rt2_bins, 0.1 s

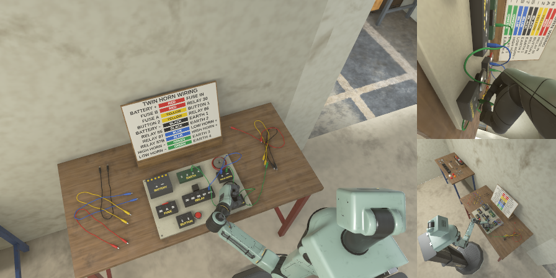R 503 31 63, 4 -84 -54, 100 2 5, 0, tips 22 44 129, 25 65 132, 8 54 76, -14 51 68. Base. Camera -84 447 1574, 52 -21 -83, -33 -94 3

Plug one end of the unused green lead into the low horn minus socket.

0 128 128 127 128 128 128 255 128 128 128 128 128 128 128 128 128 128 128 128 128 128 128
